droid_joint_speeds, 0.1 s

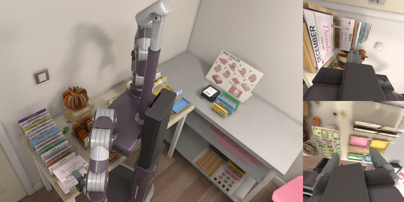R joints 58 8 8 131 0 33 -59, 205 -421 372, 0 1 -100, 1 -100 -1, 94. L joints 117 72 39 82 -133 -69 79, 147 350 145, 93 -31 -20, 18 -8 98, 3. Torso joints 881. Base. Camera -369 819 1434, 22 -67 -71, -89 -44 13

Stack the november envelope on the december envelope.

[0.01, 0.00, 0.00, 0.00, 0.00, 0.00, -0.01, 0.00, 0.11, 0.17, -0.14, -0.19, -0.18, -0.11, 0.16, 1.00, 0.000, 0.000, 0.000, 0.00]
